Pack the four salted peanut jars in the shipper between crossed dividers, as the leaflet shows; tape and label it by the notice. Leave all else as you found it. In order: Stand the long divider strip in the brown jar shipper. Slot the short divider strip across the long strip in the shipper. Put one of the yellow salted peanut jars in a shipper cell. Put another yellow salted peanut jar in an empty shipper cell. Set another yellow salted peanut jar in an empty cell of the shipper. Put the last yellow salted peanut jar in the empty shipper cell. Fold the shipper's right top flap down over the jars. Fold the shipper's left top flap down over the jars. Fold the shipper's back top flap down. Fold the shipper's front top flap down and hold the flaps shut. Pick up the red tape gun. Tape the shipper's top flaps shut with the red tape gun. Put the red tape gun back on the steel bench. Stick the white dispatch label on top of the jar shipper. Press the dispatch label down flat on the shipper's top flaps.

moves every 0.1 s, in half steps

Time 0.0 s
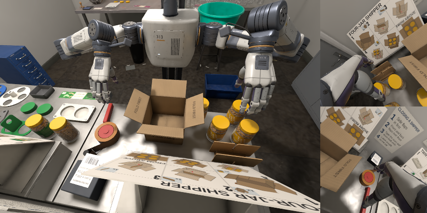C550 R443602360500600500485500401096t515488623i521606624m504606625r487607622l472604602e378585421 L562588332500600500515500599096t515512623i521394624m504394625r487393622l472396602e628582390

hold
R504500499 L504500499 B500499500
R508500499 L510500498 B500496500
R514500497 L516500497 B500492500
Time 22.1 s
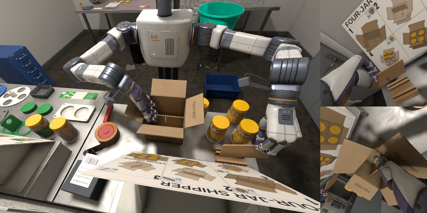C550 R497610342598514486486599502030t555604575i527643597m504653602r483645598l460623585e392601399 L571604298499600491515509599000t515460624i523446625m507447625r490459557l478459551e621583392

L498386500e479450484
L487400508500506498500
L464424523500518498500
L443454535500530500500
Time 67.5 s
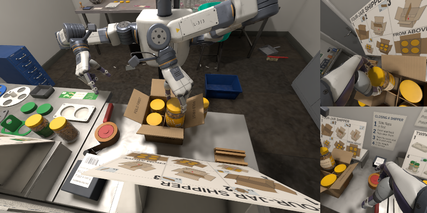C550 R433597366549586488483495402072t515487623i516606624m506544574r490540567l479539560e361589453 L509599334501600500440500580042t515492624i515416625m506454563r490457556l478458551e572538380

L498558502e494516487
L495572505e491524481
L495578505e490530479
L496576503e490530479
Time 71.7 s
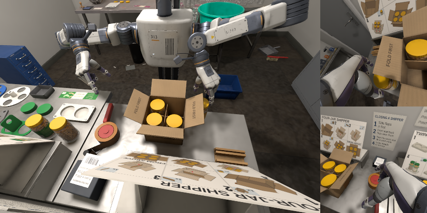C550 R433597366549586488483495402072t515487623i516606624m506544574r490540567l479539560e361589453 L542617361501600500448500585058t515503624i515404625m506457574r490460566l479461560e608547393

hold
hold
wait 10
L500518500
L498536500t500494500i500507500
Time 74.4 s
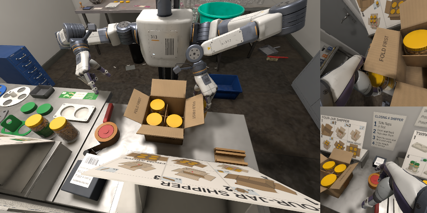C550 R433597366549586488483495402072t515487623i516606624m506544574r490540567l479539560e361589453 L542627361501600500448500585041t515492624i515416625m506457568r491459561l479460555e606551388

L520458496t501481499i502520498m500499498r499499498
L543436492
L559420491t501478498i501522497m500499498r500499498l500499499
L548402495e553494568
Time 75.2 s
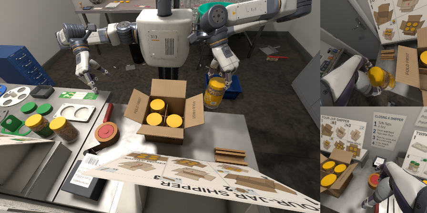C550 R433597366549586488483496402072t515487623i516606624m506544574r490540567l479539560e361589453 L553593360500600500448500585042t515492625i514416625m506455563r490457557l478458551e619546407

L496386501500502500500e487464519
L486404499500512500500e486470513
L475428496500524500500e487478506
L467462496500534500500e494492499
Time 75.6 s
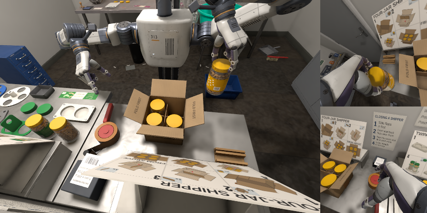C550 R433597366549586488483495402072t515487623i516606624m506544574r490540567l479539560e361589453 L550574359500600500455500589042t515492625i514416625m506455563r490457556l478458551e616540410

L462486495498538500500e497500494
L460498495500540500500
L460498495500540500500
L460500495500540500500
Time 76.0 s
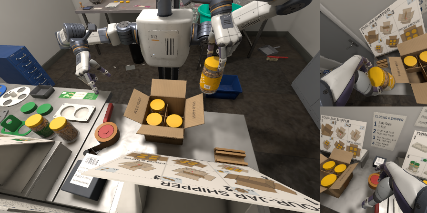C550 R433597366549586488483495402072t515487623i516606624m506544574r490540567l479539560e361589453 L542572358501600500482500598042t515492625i514416625m506455563r490457556l478458551e615540408

L460500495500540502500
L460500495500540502500
L461498497500540502500
L461498497500540500500e496504489
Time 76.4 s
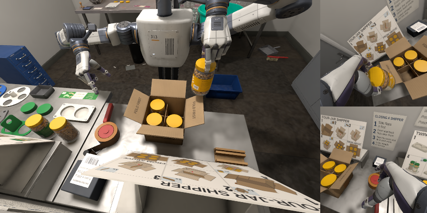C550 R433597366549586488483496402072t515487623i516606624m506544574r490540567l479539560e361589453 L534572357501600500510499599042t515492625i514416625m506455563r490457556l478458551e615542405

L460498495498540500500e494504489
L460500495498538500500e493506485
L461500497500540502500e492510481
L461498497500540502500t500477497i503524497r500499499e491508481
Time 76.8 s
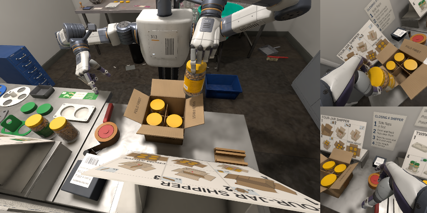C550 R433597366549586488483495402072t515487623i516606624m506544574r490540567l479539560e361589453 L526572356501600500538500593042t515492625i514416625m506455563r490457556l478458551e613543402

L460498495500540502500e488506480
L460498495500540500500
L461498497500538500500
L460500495500538500500
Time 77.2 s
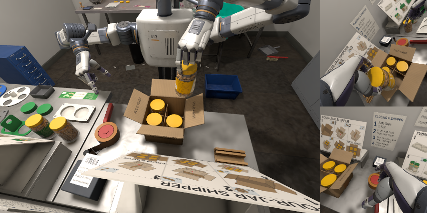C550 R433597366549586488483495402072t515487623i516606624m506544574r490540567l479539560e361588453 L518572355501600500562500578042t514493624i515416625m506455563r490457556l478458551e610544397

L463506497500538502500
L467532496500534502500
L475556496500526500500
L487572498500514500500e504526487
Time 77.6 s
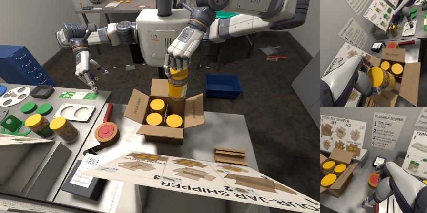C550 R433597366549586488483496402072t515487623i516606624m506544574r490540567l479539560e361588453 L511578355501600500579500562042t514493624i515416625m506455563r490457556l478458551e608549391

L496568501e509522496
L500544502e508514499
L500516502t503477498i502523497
hold
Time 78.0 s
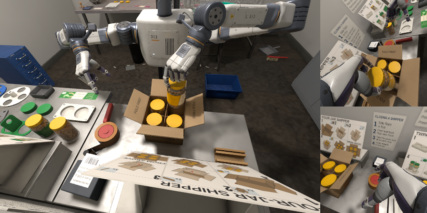C550 R433597366549586488483495402072t515487623i516606624m506544574r490540567l479539560e361589453 L510588355500600500580500560042t514493624i515416625m506455563r490457556l478458551e609552390

hold
L500498500
hold
hold
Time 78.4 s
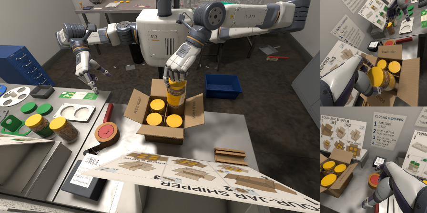C550 R433597366549586488483496402072t515487623i516606624m506544574r490540567l479539560e361589453 L510588355500600500580500560042t515493624i516416625m506455563r490457556l478458551e609552390

hold
hold
hold
hold
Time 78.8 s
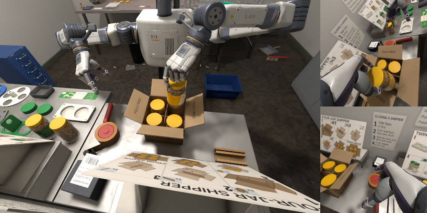C550 R433597366549586488483496402072t515487623i516606624m506544574r490540567l479539560e361589453 L510588355500600500580500560042t515493624i516416625m506455563r490457556l478458551e609552390

hold
hold
L500506500
L500514500
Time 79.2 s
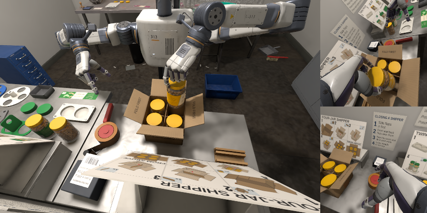C550 R433597366549586488483495402072t515487623i516606624m506544574r490540567l479539560e361589453 L510588355500600500580500560042t515493624i516416625m506455563r490457556l478458551e609552390

L500524500
L502530502
L507534505
L510536508
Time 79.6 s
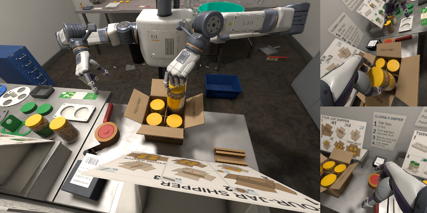C550 R433597366549586488483496402072t515487623i516606624m506544574r490540567l479539560e361589453 L511594355500600500580500560042t515493624i516416625m506455563r490457556l478458551e610554390

L507540505
L502548502
L498560500e503518493
L496572499e498518490
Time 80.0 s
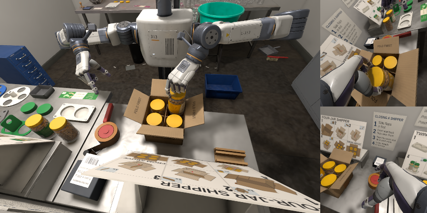C550 R433597366549586488483495402072t515487623i516606624m506544574r490540567l479539560e361589453 L512605355500600500580500560042t515493624i516416625m506455563r490457556l478458551e612558389

L496578499e498522488
L498578498e497526486
L498566500
L500550500
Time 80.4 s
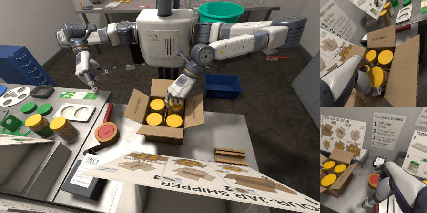C550 R433597366549586488483495402072t515487623i516606624m506544574r490540567l479539560e361588453 L511620355500600500580500560042t515493624i516416625m506455563r490457556l478458551e611563387

L500534502
L500522502
L500510500
hold
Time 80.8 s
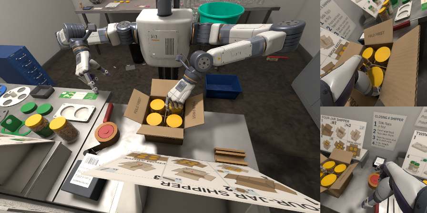C550 R433597366549586488483495402072t515487623i516606624m506544574r490540567l479539560e361588453 L511625355500600500580500560042t515493624i516417625m506455563r490457556l478458551e611566386

hold
Rt500515502i499485502 L500502500t501486499i501514499
Rt500518502i499482502 Lt500498500i500502500
Rt500515501i500486501 Lt500502500i500498500
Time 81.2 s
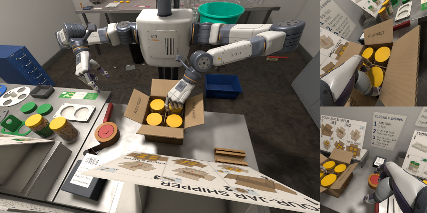C550 R433597366549586488483495402049t515502625i515590626m506544574r490540567l479539560e361588453 L511625355500600500580500560043t515494624i516415625m506455563r490457556l478458551e611566386

Rt500511500i500489500 Lt500504500i500497500
Rt500503500i500499500 Lt500504500i500496500
Rt500512499i500489499m500500498r500501498l500501498
Rt500504500i500496500m499500500r500500499l500501500 Lt501503500
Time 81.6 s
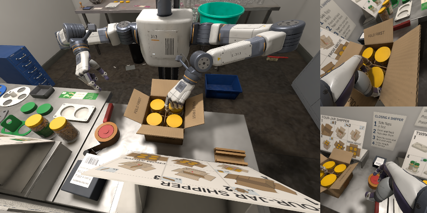C550 R433597366549586488483496402034t515513624i515580625m506544573r490540566l479539559e361588453 L511626355500600500580500560048t514496624i516411625m506455563r490457556l478458551e611566385

Rt500503500i500496500m500500501 Lt501503500
Rt500508499i501491499m501500500l501500500 Lt501504500
Rt500501500i500499500m501500500l500499500
L500492502
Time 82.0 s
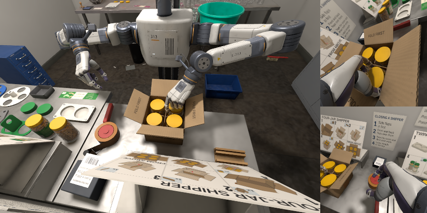C550 R433597366549586488483496402028t515517624i515576625m507544574r490540566l478539559e361588453 L511625355501600500580499560049t514497625i516411625m506455563r490457556l478458551e611566385

Ri500505500m499500500 L500470502t502503499
Ri500502500 L500444502t502503499
L500424500e501466514
L502412498t500495500i499505500m500501511r500503510l501503509e501464516
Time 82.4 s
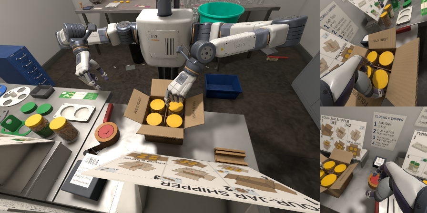C550 R433597366549586488483495402032t515515625i515579625m506543574r490540566l478539560e361588453 L511614355500600500580500560052t516500624i515411625m506456564r490457556l478458551e612562387

L506406491502502502500t499493500e503470518
L518408478509506504500t499493500e507484515
L534414461514512508500i500502500
R508490499 L547424447518516509500t500491501i501508500m500500499r500500499l500499499
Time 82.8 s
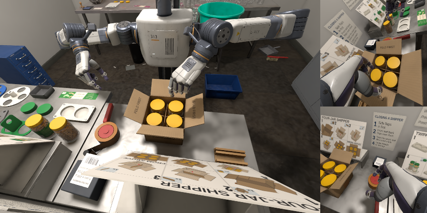C550 R433597366549586488483495402032t515515625i515579625m506543574r490540566l478539560e361588453 L516595350497600506583499555041t515492624i515417625m506456574r490460566l479461560e613558390

R523470494502498500500 L554434439522518510500t500498500i501500500m500500501r500500501l500499500
R541444489504498499500 L557438435523518512500m500500501r500500501
R552428484504498499500 L557442435523518512500t500502500i500496500l500500501
R556422486504498501500 L556444437521518513500
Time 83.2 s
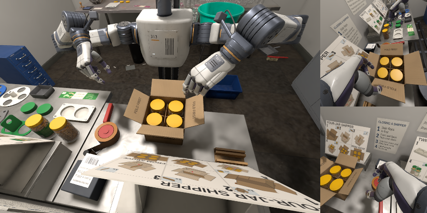C550 R442585364549586490484498401032t515515625i515579625m506543574r490540566l478539560e363587440 L527582338490597523590499544039t515491624i515416625m506456575r490460566l479460560e612562388

R550428487504496501500 L547450447518516511500
R537446491504496499500 L535462459514512508500
R519470494 L518480478509508502500e479490487
R506488499 L505492493
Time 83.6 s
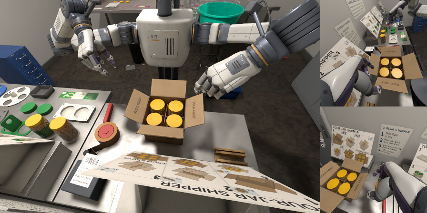C550 R449576363550587493486500401032t515515625i515579625m506543574r490540566l478539560e369582427 L533576331488594532593500537039t515490624i515416625m506456575r490460566l478461560e607561383

L500498500500500500500
L500500500
hold
hold
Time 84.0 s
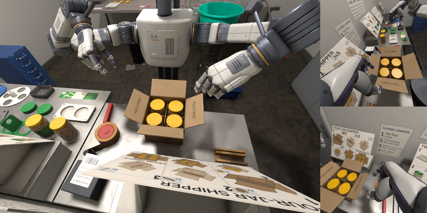C550 R449575363550587493486500401032t515515625i515579625m506543574r490540566l478539560e369582427 L533576331487594532593500537039t515490624i515416625m506456575r490460566l478461560e607561384

R500502500
R500508500e499500504 L498506500e498506500
R500520500e499514504 L500520500e498518500
R500534500e500532502 L500536500e500536500
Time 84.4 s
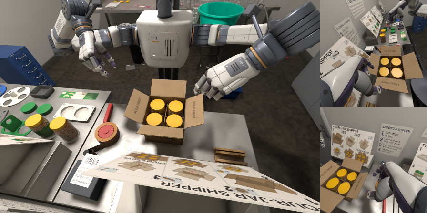C550 R449578363550587493486500401032t515515625i515579625m506543574r490540566l478539560e368583427 L533578331487594532593500537039t515490624i515416625m506456575r490460566l478461560e607562384

R500548500e500546500 L500548498e502546500
R500556500e498550502 L500556500e504550499
R500550500e498546502 L500550500e502546500
R500544500e500542502 L500544500e500544500
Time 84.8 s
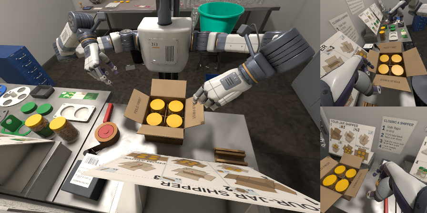C550 R449589363550587493486500401032t515515625i515579625m506543574r490540566l478539560e368592428 L533589331487594532593500537039t515490624i515416625m506456575r490460566l478461560e607572384

R500544500e500544500 L500544500e500544500
R500544498e500544500 L500544500e500544500
R500542498e502542498 L500542500e500542500
R500540500e502542498 L500540500e500542500
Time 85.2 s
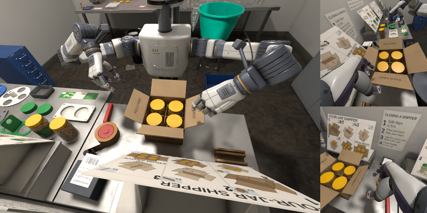C550 R449598363550586493486500401032t515515625i515579625m506543574r490540566l478539560e368601428 L533598331487594532593500537039t515490624i515416625m506456575r490460566l478461560e607581384

R500532502e502536498 L500532500e498536500
R500518500e503524495 L500518500e496524499
hold
hold
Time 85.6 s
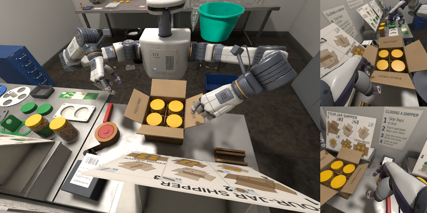C550 R449601363550586493486500401032t515515625i515579625m506543574r490540566l478539560e369606427 L533601331487594532593500537039t515490624i515416625m506456575r490460566l478461560e607586384

hold
hold
hold
R514526499
R530550497
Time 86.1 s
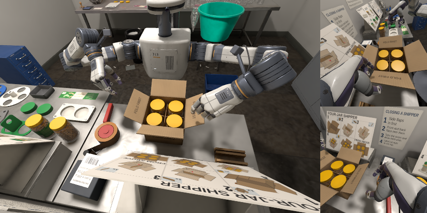C550 R449602363550587493486500401032t515515625i515579625m506543574r490540566l478539560e369607427 L533601331487594532593500537039t515490624i515416625m506456575r490460566l478461560e607586384

R542566494
R548562493
R559532491
R567496490 L500506500
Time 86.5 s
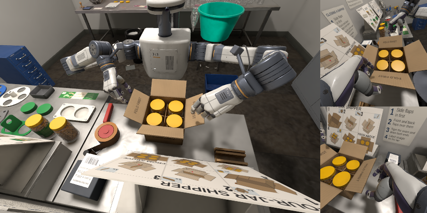C550 R457613362550587493486500401032t515515625i515579625m506543574r490540566l478539560e371611422 L533601331487594532593500537039t515490624i515416625m506456575r490460566l478461560e607586384

R573470489 L502532500
R573460489 L498560500
R577466488 L484566503
R581484487 L465550506
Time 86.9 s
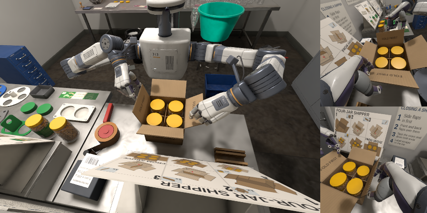C550 R474607359550587493486500401032t514515624i515579625m506543574r490540566l478539560e382604407 L532610331487594532593500537039t515490624i515416625m506456575r490460566l478461560e609591383

R579508490 L445510510e482492489
R574528491 L433472510
R555544492e535508469 L421456512
R540554495e519514482 L415468513
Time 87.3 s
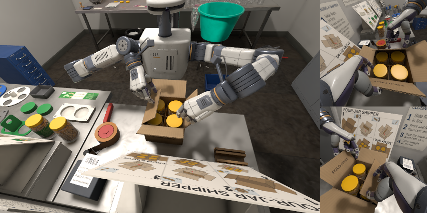C550 R489611357549587493486500401032t514514624i515579625m506543574r490540566l478539560e392603398 L519608333488594532593500537041t514493624i515416625m506456575r490460566l478461560e603587380

R522554496t502499500e510524490 L411492512
R512548498e503524495 L415516512t502497500
R504530499e500514500 L431542511t502496500
Re500508500 L452556507t502495500
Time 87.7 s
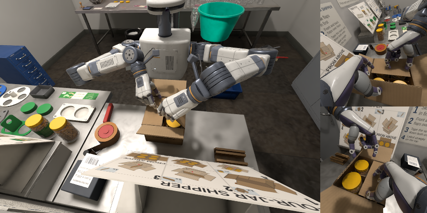C550 R492620357550586493486500401032t516514624i515579625m506543574r490540566l478539560e393607397 L503610336488594532593500537042t514494624i515416625m506456575r490460566l478461560e594586376

R500504500 L474560505
R500498500 L488552502t501495500
R500468500t499500500 L498536500
R500434502
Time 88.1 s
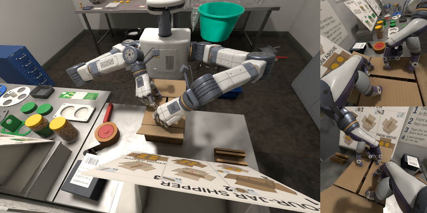C550 R492618357550586493486500401033t516514624i515580625m506543574r490540566l478539560e394606396 L499619336488594532593500537039t516491624i516416625m506456575r490460566l478461560e594589374

R500414522500502500500 L502506500
R501416551498502500500
R505442580496502501500 Li499499500
R508472600494502501500
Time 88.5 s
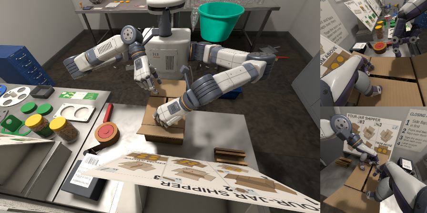C550 R492602366550586491485498401032t515514624i515579625m506543574r490540566l478539560e396595397 L499619336487594532593500537039t516490624i516416625m506456575r490460566l478461560e594589374

R506504599496504501500
R504528579498502500500 Lt500498501i499499500
R501552536
R497562492500500502500 Lt499498500
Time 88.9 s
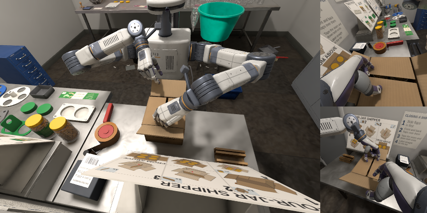C550 R493606382549586488483495402032t515514624i515579625m506543574r490540566l478539560e396592397 L499619336487594532593500537038t515489625i515416625m506456575r490460566l478461560e594589374

R492530455496502501500 Lt500499500
R490486433492506501500
R486462421486508503500
R485462419482510503500t500502500 Lt499499500
